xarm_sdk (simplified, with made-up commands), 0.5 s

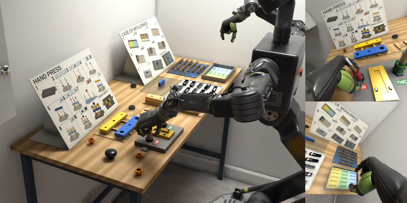R 342 -419 232, 0 1 -100, 94 -34 0, 27, tips 15 18 125, 15 75 126, 7 44 74, -10 40 66, -21 39 60. L 394 389 56, 10 -27 -96, -96 -26 -2, 33, tips 15 -23 124, 24 -71 125, 6 -70 125, -10 -40 63, -22 -39 57. Base. Camera -184 1580 828, 39 -81 -43, -90 -44 2
right.set_servo_cartesian([342.1, -419.1, 232.0, -179.8, -0.6, 69.8])
right.set_gripper_position(236)
right.move_thumb(15.1, 18.0, 124.7)
right.move_index(15.1, 75.5, 125.7)
right.move_middle(6.5, 43.9, 74.3)
right.move_ring(-9.9, 39.9, 65.8)
right.move_little(-21.5, 38.8, 59.8)
left.set_servo_cartesian([394.4, 389.2, 56.4, -178.6, -16.9, -75.1])
left.set_gripper_position(289)
left.move_thumb(14.6, -22.8, 124.1)
left.move_index(23.9, -70.7, 125.0)
left.move_middle(6.4, -70.2, 124.8)
left.move_ring(-10.0, -39.9, 62.5)
left.move_little(-21.6, -38.7, 56.5)
base.move(0.0, 0.0, 0.0)

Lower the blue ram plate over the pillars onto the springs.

right.set_servo_cartesian([342.0, -419.3, 232.0, -179.8, -0.5, 69.8])
right.set_gripper_position(239)
right.move_thumb(15.7, 17.9, 124.5)
right.move_index(15.0, 75.8, 125.6)
right.move_middle(5.7, 43.9, 73.7)
right.move_ring(-10.1, 40.0, 65.1)
right.move_little(-20.9, 38.8, 59.1)
left.set_servo_cartesian([393.7, 387.9, 143.0, -178.6, -16.8, -75.1])
left.set_gripper_position(290)
left.move_thumb(14.8, -22.6, 124.2)
left.move_index(23.4, -71.6, 125.1)
left.move_middle(6.7, -70.4, 124.8)
left.move_ring(-9.9, -40.4, 66.2)
left.move_little(-21.6, -38.9, 60.0)
base.move(0.1, 0.0, 0.0)
